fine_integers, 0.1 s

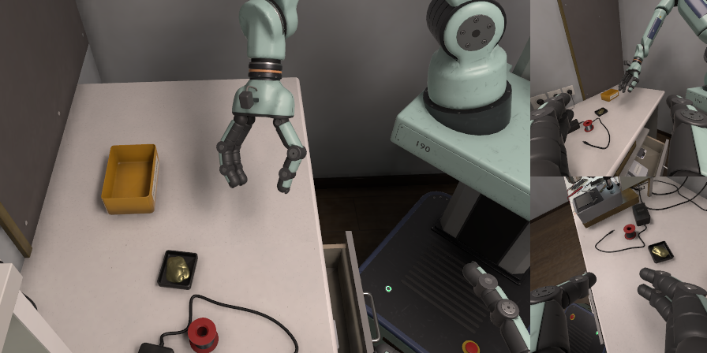R 506 -343 173, 53 40 -75, 33 -91 -26, 70, tips 0 -49 177, 15 44 178, -15 44 178. L 589 35 284, -12 -99 -7, -99 13 -4, 152, tips 0 92 177, 15 -91 178, -15 -91 178. Camera 924 49 883, -47 -42 -78, -67 74 0
50600,-34275,17257,-26242,-3339,-8672,7036,0,-4884,17666,1517,4402,17804,-1517,4402,17804,58909,3458,28399,11451,-13467,11141,15230,0,9206,17655,1517,-9065,17799,-1517,-9065,17799

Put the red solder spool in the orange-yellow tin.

54280,-32890,16100,-26985,-3078,-8352,6373,0,-4384,17666,1517,4002,17804,-1517,4002,17804,58898,3469,28415,11435,-13467,11135,15230,0,9206,17655,1517,-9065,17799,-1517,-9065,17799
